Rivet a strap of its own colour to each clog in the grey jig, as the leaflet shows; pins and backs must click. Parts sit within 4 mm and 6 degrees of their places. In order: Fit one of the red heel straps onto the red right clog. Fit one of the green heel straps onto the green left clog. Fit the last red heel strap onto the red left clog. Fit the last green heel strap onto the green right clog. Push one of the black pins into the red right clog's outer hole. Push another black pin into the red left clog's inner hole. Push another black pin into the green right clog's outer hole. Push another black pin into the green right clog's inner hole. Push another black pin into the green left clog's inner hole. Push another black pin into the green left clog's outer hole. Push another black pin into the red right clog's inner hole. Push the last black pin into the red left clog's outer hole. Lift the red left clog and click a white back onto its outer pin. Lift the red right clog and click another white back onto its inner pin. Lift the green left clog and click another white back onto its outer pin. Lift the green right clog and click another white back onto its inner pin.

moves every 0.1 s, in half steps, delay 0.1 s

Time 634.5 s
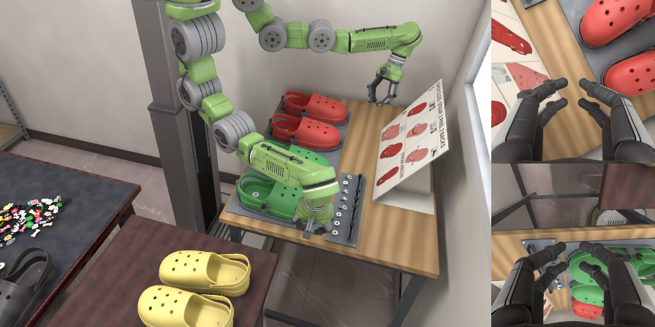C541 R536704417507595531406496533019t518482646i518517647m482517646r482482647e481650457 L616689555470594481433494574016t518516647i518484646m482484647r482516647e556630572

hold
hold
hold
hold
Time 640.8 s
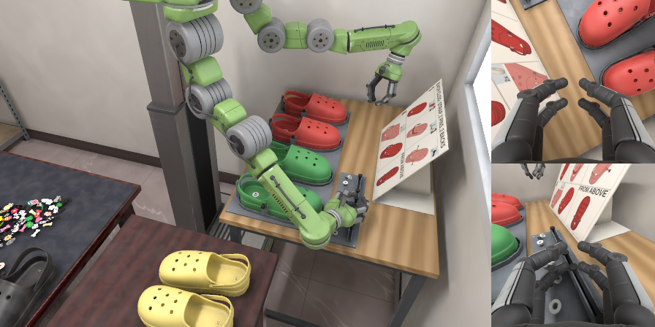C541 R576715448565531569573500432013t518485646i518514647m482515646r482486647e492649448 L615689556471594481433494574016t518516647i518484646m482484647r482516647e556630572

R499498502t500504500i500495500m500500499
Rt500504500i500496500m500500499
Rt500504501i500495500m500501500
Rt500504500
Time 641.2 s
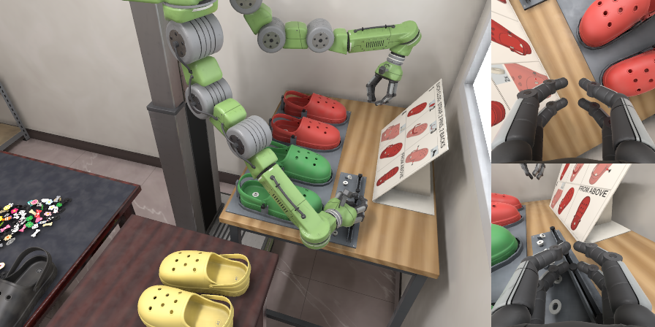C541 R576715448565531569573500432002t518490646i518508647m482514646r482486647e492649448 L615689556471594481433494574016t518516647i518484646m482484647r482516647e556630572

Rt500505500
Rt500503498i500496497m500495498r500507497
Ri500495497
Rr500506498
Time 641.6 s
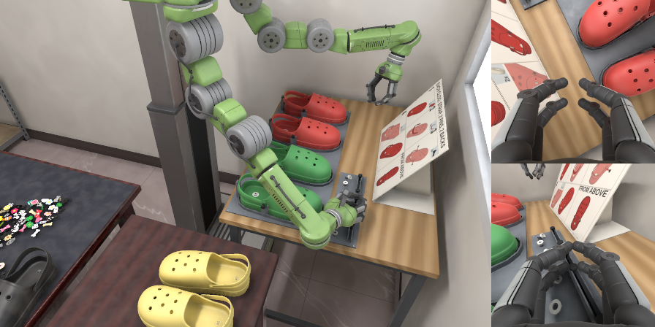C541 R576715448565531569573500432000t518493647i518506647m482514647r482487647e492649448 L615689556471594481433494574016t518516647i518484646m482484647r482516647e556630572

hold
hold
R497490501
R497480501e490504510
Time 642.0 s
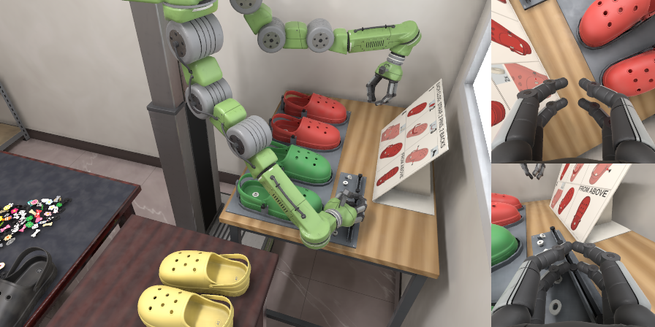C541 R576715448565531569573500432000t518493646i518506646m482513646r482487646e492649448 L615689556471594481433494574016t518516647i518484646m482484647r482516647e556630572

R497470501e484510516
R498464503e482510520
R494460506498500503500e479510525
R490460510495500509500e476508530
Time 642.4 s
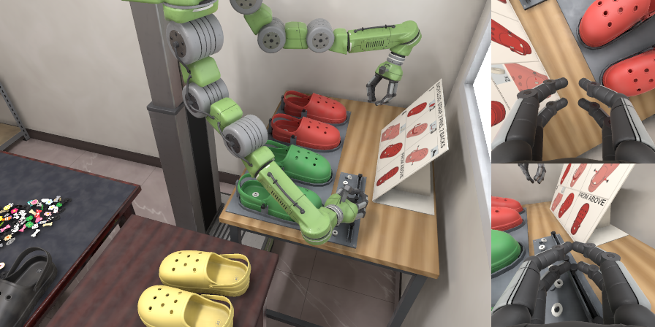C541 R576710448565531569573500432000t518493646i518506646m482514646r482488646e489651452 L615689556471594481433494574016t518516647i518484646m482484647r482516647e556630572

R484462516488500516500
R477462524482498527500
R469462530475498536500
R462460534468496544500
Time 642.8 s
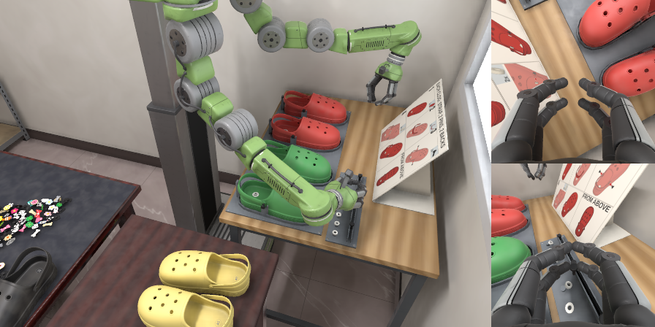C541 R573702451560545566573503432000t518493646i518506646m482514646r482488646e482650460 L615689556471594481433494574016t518516647i518484646m482484647r482516647e556630572

R459454534464494546500e483474541
R457448531461492544500e492484534
R453444529457488542500e497486529
R448442530455484541500e504484525
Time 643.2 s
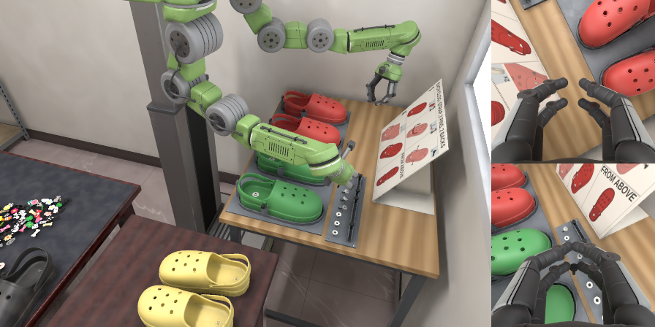C541 R564694457539577551573508432000t518493646i518506646m482514646r482488646e477644470 L615689556471594481433494574016t518516647i518484646m482484647r482516647e556630572

R440446532453478537500e501488526
R432454534451476532500e489496531 Le503498499
R419472541451474525500
R408490546452472519500
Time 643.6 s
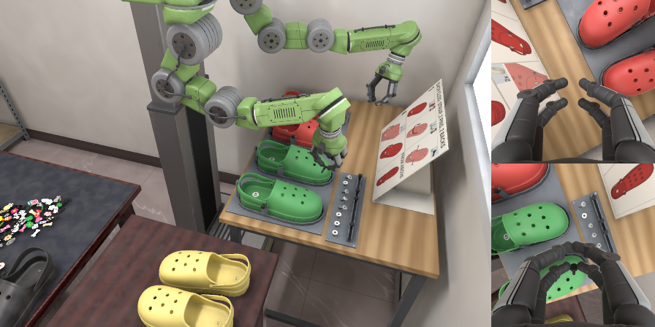C541 R551683463511597523579505439000t518493646i518506646m482514646r482488646e475642477 L616689556471594481433494574016t518516647i518484646m482484647r482516647e556630572

R400514553457472514500
R396536556464474510500
R400554553471476506500
R411566550476480502500
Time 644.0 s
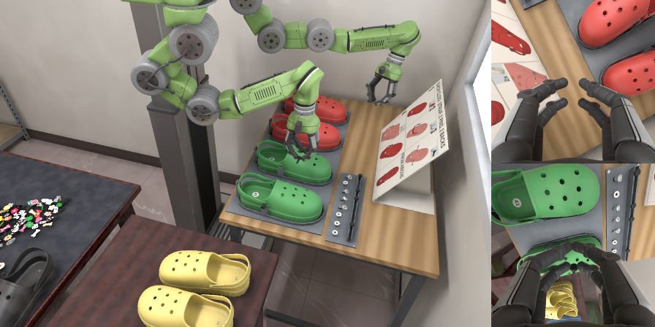C541 R531684473501600492589495455000t518493646i518506646m482514646r482488646e457646483 L615689556471594481433494574016t518516647i518484646m482484647r482516647e556630572

R431566539483486502500
R450556527490492501500
R469540517496496500500
R486524508
